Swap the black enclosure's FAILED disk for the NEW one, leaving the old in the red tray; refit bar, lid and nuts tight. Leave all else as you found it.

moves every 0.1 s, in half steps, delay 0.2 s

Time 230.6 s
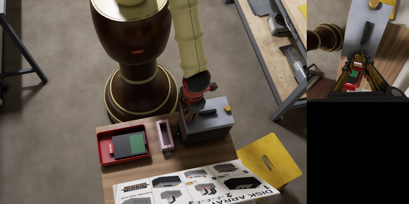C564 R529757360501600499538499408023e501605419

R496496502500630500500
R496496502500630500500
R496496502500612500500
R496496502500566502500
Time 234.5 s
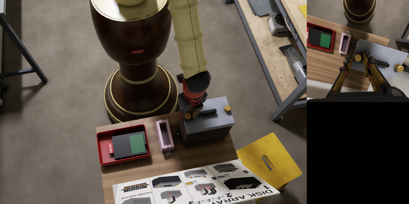C564 R529757360500600500574500568033e501605419

R498496502502370498500
R498496502500370498500
R498498502500370498500
R498496502500370500500
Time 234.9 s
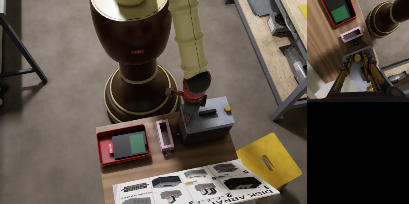C564 R529757360500600501504499600033e501605419

R498496502500370500500
R500496502500372498500
R498496502500372498500
R498496502500370498500
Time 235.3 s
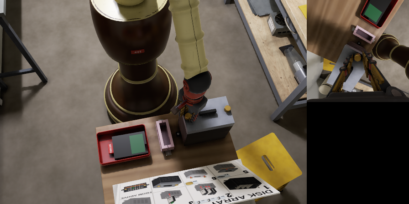C564 R529757360500600500418499557033e501605419

R498496502500374498485
R498498502500414500500
hold
hold
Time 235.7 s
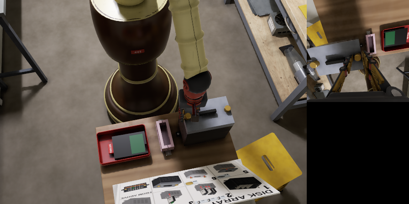C564 R529757360500600500401500484033e501605419

hold
hold
hold
hold
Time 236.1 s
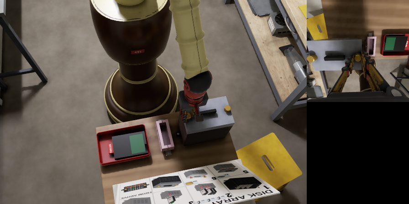C564 R529757360499600500402499478024e501605419

R496496502500504500494
R496496502500544500500
R496496502500592500500
R496496502498624500500
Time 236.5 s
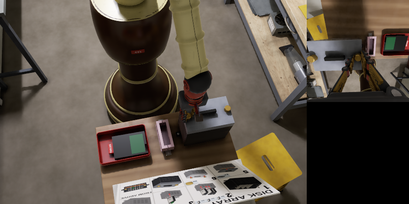C564 R529757360500600500402500480023e501605419

R496496504498630502500
R496496504500632502500
R496496504500632500500
R496496504500632500500
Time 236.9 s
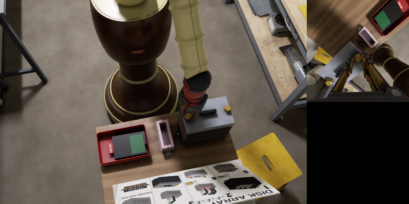C564 R529757360500600500426500567023e501605419

R496496504500632502500
R496496504502632502500
R496496504502632500500
R496496504500632500500
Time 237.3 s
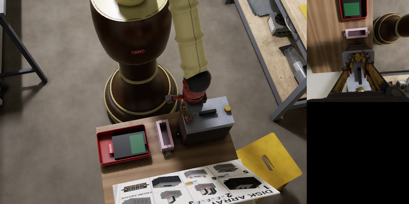C564 R529757360500600500506500600023e501605419

R496496504500632500500
R498496504500632500500
R498496504500632500500
R498496504500632500500
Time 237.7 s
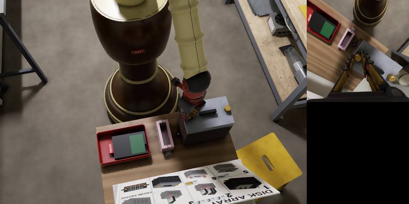C564 R529757360500600500582500557023e501605419

R498496504500630500500
R498496504500630500500
R498496504500630500500
R498496502500630500500
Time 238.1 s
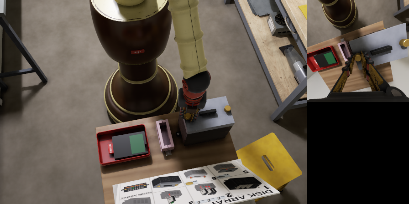C564 R529757360501600500598499482023e501605419

R498496502500630500500
R498496502500630502500
R498496502500630502500
R498496502500630500500
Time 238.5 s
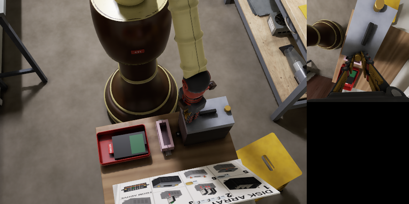C564 R529757360501600499547499412023e501605419

R498496502500630500500
R496496502500630500500
R496496502500626502500
R496496502500586502500
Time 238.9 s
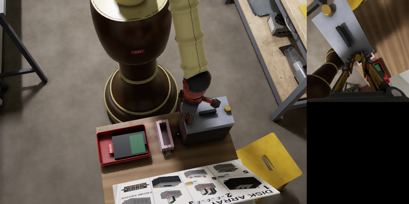C564 R529757360500600500450500413023e501605419

R496496502500538502500
hold
hold
R496496502498498500510
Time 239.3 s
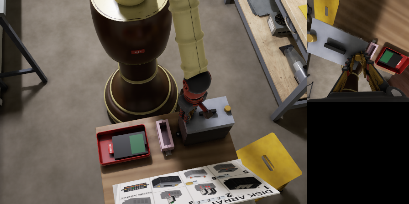C564 R529757360500600500421500439023e501605419

hold
hold
hold
hold
R498496502500500502500
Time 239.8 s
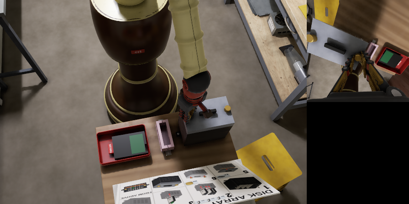C564 R529757360501600500421500439024e501605419

R500496502500494502500
R500496502500458500500
R498496502500414500500
R496496502500386498500
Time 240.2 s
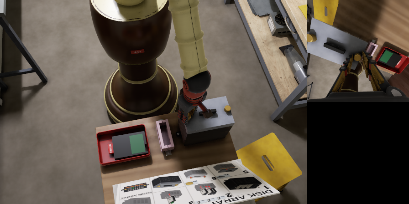C564 R529757360500600500423499436033e501605419

R498496504500378498500
R498496504500378498500
R498498502500378500500
R498498502500380500500
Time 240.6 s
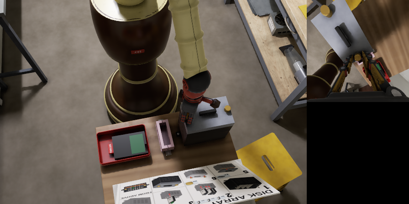C564 R529757360500600499479500402033e501605419

R498498502500380500500
R498496502500380500500
R498496502500378500500
R498496502502378498500
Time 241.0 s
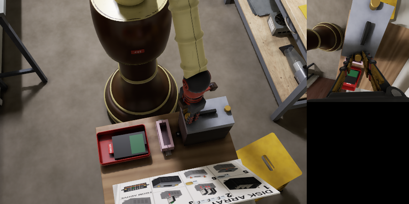C564 R529757360500600499567499425033e501605419

R498496502502378498500
R496496502500380500500
R498496502500384500479
R498496502500420500500
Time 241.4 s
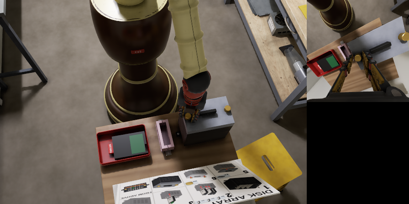C564 R529757360501600500599499490033e501605419

hold
hold
R498496502500500500500
hold
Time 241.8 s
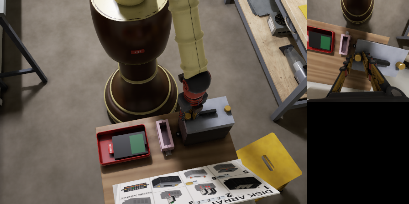C564 R529757360500600500590500544033e501605419

hold
hold
hold
hold
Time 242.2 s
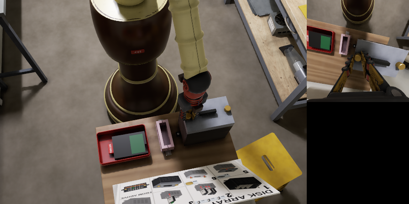C564 R529757360500600500590500544024e501605419

R498496502500506500500
R498496502500542500500
R498498502500586500500
R498498502498614500500
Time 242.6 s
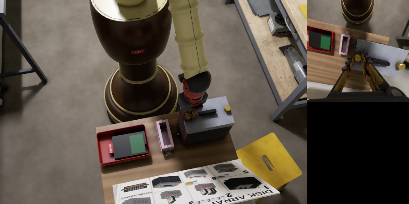C564 R529757360500600500591500541023e501605419

R498498502498620500500
R498498502498622500500
R496498502500622500500
R496498502500622500500
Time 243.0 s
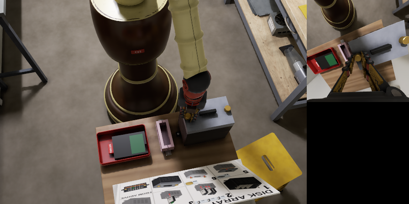C564 R529757360500600500597499477023e501605419

R496498502500618502500
R496498502500604502500
R496496502500586502500
R496496502500574500500
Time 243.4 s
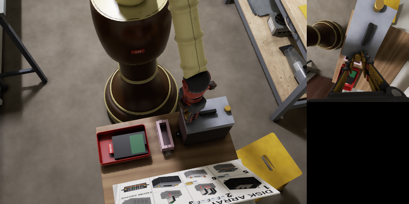C564 R529757360501600500548499412023e501605419

R496496502500570500500
R496496502500570502500
R496496504500568502500
R496496504500548502500
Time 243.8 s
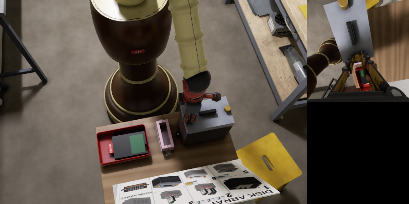C564 R529757360501600500495500400023e501605419

hold
R496496504500506500500
hold
R496496504500502500500
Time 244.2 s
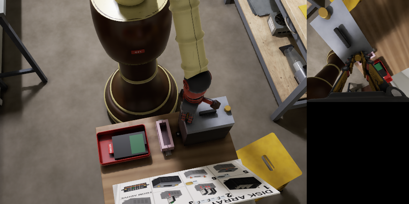C564 R529757360500600500464500407023e501605419

R496496502500502500515
hold
hold
hold
hold
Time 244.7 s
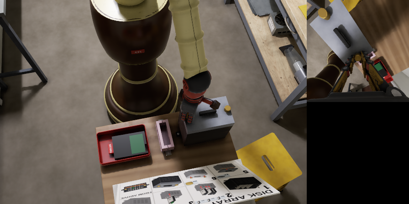C564 R529757360500600500463500407025e501605419

hold
hold
hold
hold
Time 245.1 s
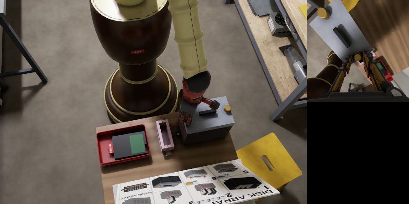C564 R529757360500600500462500407038e501605419

hold
R498478504
R496460504500500500540
R495448510499498494540
R490452521498496486540
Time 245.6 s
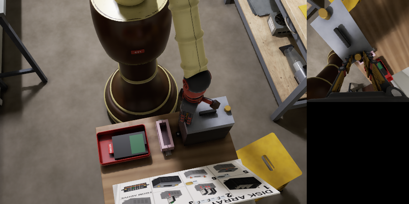C564 R529754360500600500463500407038e500603421

R484450537493494471540
R477446550490492461540
R472444555489492455538
R472448553487492452500
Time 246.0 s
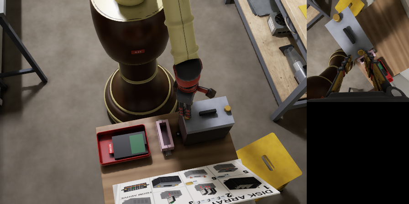C564 R527746365513599497466501406046e495596427

R477456550487492452500
R479460550487492452500
R480458552485492452500
R478454558485492454500
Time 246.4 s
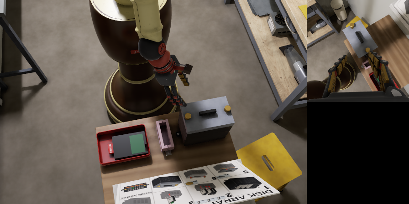C564 R522736376543589489472502404080e480591443

R480460552488494464500
R486470539492496477500
R494482521497498488500
hold
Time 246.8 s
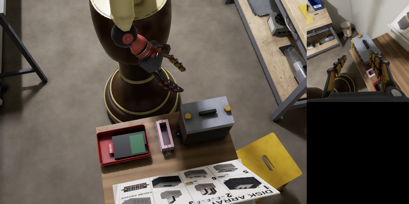C564 R518728386566573484477500403081e470593457

hold
hold
hold
hold
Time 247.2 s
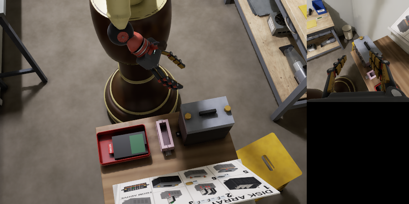C564 R518727387569571484477500403081e469593458

R496498504
hold
hold
R498496502
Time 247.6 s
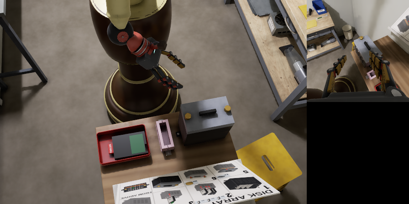C564 R517727388569571484477500403081e469593458

hold
hold
hold
hold
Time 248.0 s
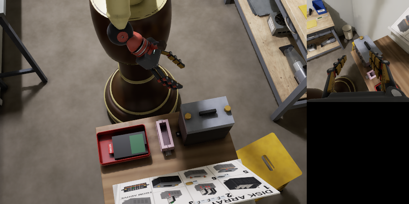C564 R517727388569571484477500403081e469593459

hold
hold
hold
hold
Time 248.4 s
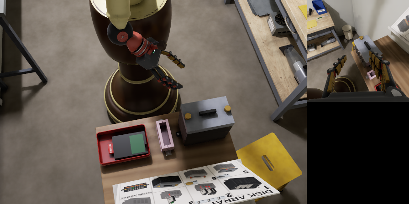C564 R517727388569571484477500403081e469593458

done
